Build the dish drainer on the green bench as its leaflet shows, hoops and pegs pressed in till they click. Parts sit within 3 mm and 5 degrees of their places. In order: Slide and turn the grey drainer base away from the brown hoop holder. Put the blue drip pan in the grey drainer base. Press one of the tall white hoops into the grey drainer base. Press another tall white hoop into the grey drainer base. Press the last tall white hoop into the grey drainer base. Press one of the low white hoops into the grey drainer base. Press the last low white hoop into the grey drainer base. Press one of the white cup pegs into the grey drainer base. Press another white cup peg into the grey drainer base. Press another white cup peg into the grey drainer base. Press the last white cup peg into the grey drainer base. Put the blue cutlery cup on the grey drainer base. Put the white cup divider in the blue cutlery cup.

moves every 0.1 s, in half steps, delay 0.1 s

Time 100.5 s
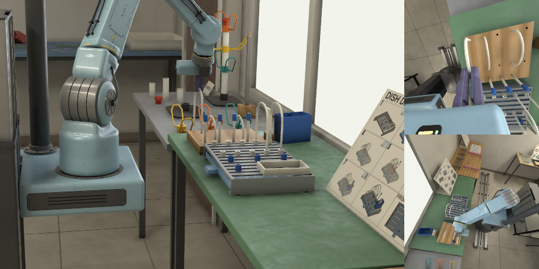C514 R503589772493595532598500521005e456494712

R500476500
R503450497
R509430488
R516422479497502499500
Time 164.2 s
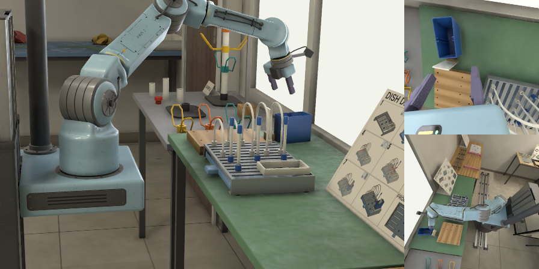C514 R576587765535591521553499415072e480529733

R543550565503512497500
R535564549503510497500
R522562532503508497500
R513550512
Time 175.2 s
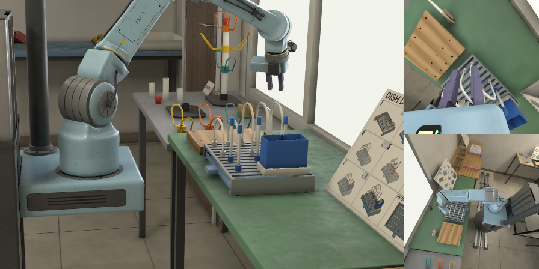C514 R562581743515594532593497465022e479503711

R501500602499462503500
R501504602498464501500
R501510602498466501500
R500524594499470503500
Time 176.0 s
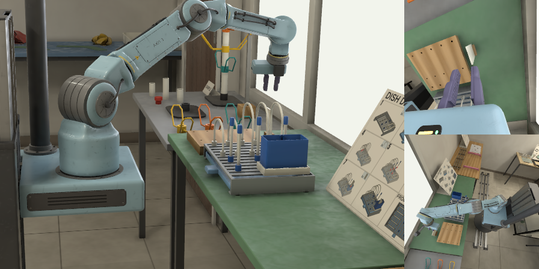C514 R563590782497595531599499512022e494531724

R501558515500486500500
R500536506500492500500
R499514503
hold
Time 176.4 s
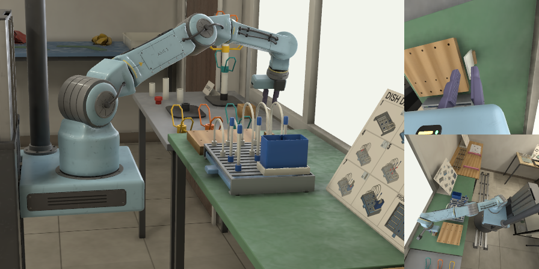C514 R563601785493595530598500521022e498541726

R499500498
hold
hold
R496518500500498496500
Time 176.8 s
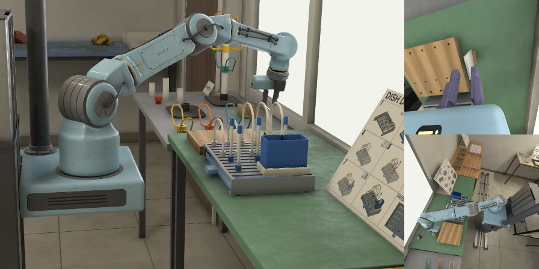C514 R563601784493595530598500521022e498541726

R493536498502498493500
R490540497500500496500
R493532498
R496518500
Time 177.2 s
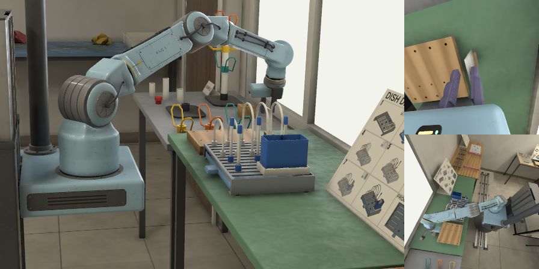C514 R561608784496595530598497521022e496539727

hold
hold
R500500500499500498478
hold
R500500500500500500500
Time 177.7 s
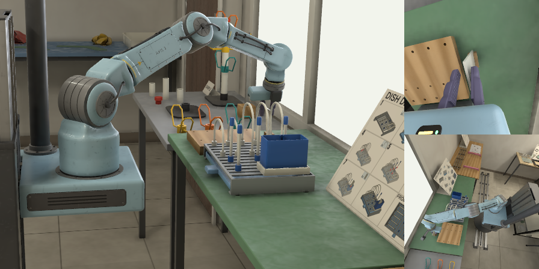C514 R561609784497595530598497521022e495540728

hold
hold
hold
R500498500
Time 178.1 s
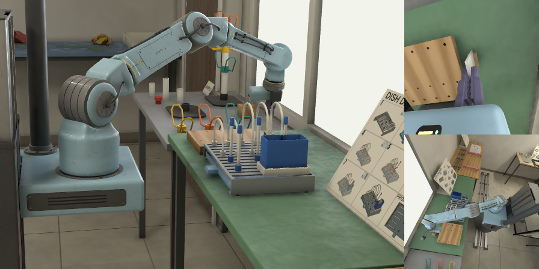C514 R561609784497595530598496521003e495540728

R500486500
R500472500
R500458500
R500454500
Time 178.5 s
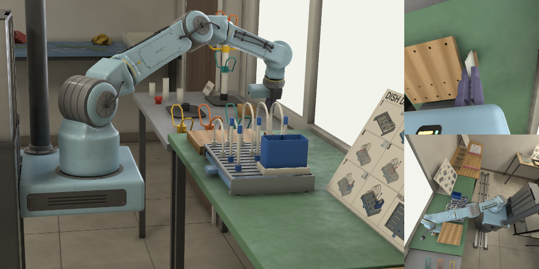C514 R561607784497595530598496521003e495538727

R500460500
R500470500
hold
R500496500
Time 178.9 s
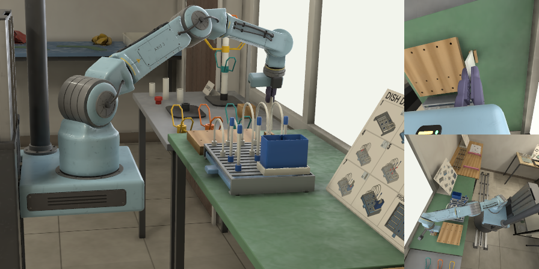C514 R561599784497595530598497521003e494535726

hold
hold
R500478500
R502454499
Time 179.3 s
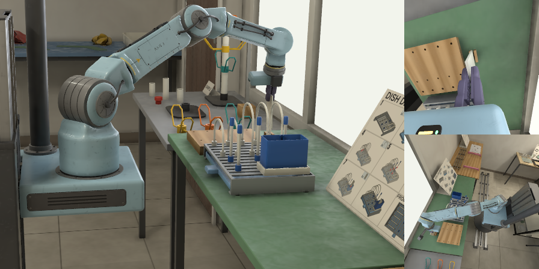C514 R561597784497595530598497521003e494535726

R500428496
R501414491
R499410479
R500418464
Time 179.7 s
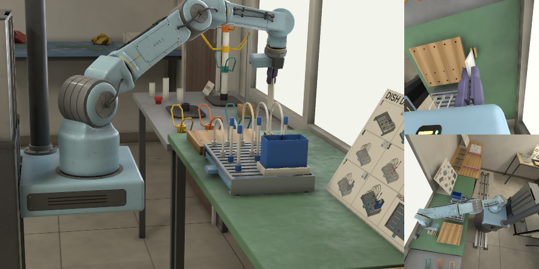C514 R561581782497595530598496521003e494530723

R498426448501500502500
R499438434
R499450422e475438467
R499462409
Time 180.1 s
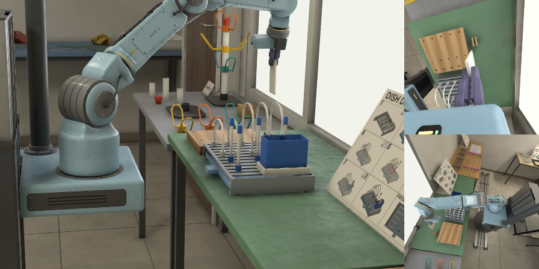C514 R560567772496595531598497521003e491518717

R498474403498502501500
R499482398
R498486396
R498488396
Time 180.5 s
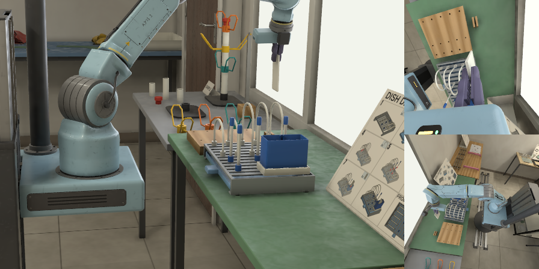C514 R560560748497595530598497520003e486505707

R501490397499500503500
R500490396
R499488394
R498488396
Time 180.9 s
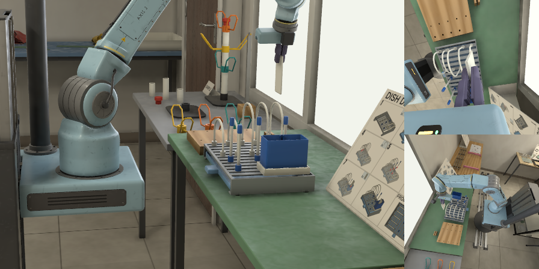C514 R559558725496595530598498520003e483496696

R498490396
R498490396501502502500
R498490396
R500492396
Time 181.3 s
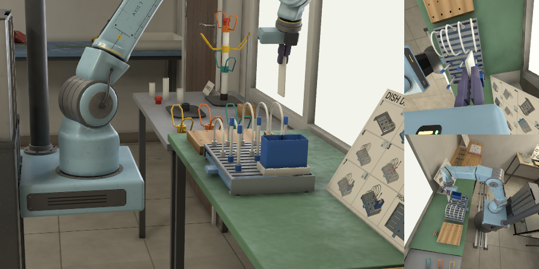C514 R558556703495595531598499519003e481490685

R501496397498500501500
R499506400
R499522411e513500476
R499540422
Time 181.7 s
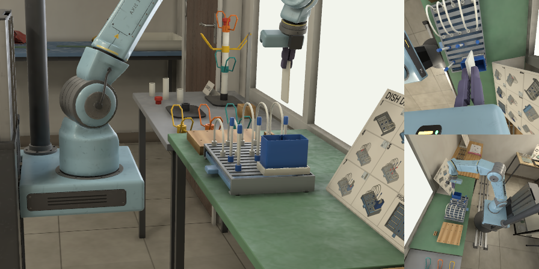C514 R558556681495595530598499519003e482487676

R500560442501502502500
R499570458
R500564477
R499546492
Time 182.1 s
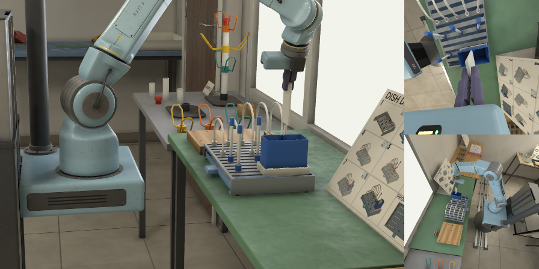C514 R557569669494595531598500518003e487489673

R499522498
R500508500
hold
hold
R498508501
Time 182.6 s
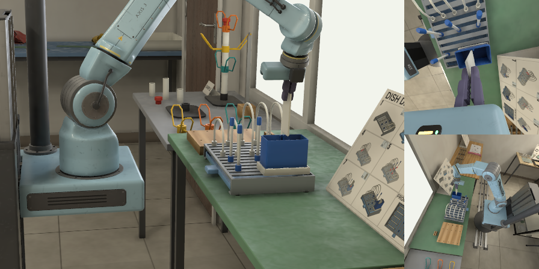C514 R557574668495595531598500518003e489491673

R498518501
R501532502
R500540500
R500550500
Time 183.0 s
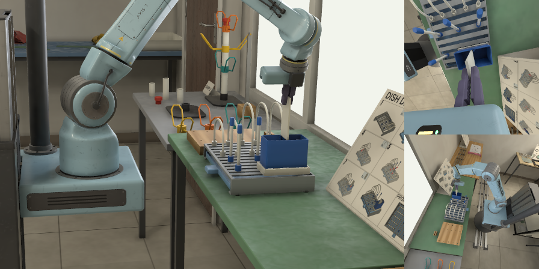C514 R557578669495595531598500518003e491492674

R500554500
R500556500
R498556501
R500550500
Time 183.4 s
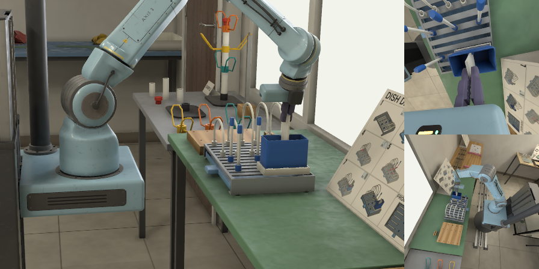C514 R557589669494595530598500519003e495496675

R500542500
R500522500
R500506500
hold
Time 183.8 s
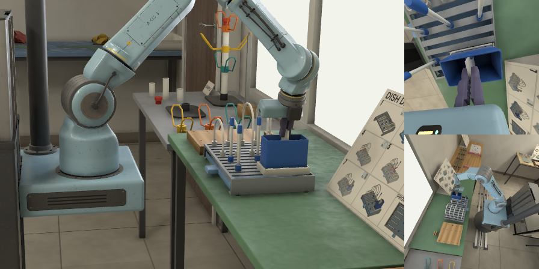C514 R557597669494595530598500518003e499499676

hold
R500504500500500500514
hold
R500502500
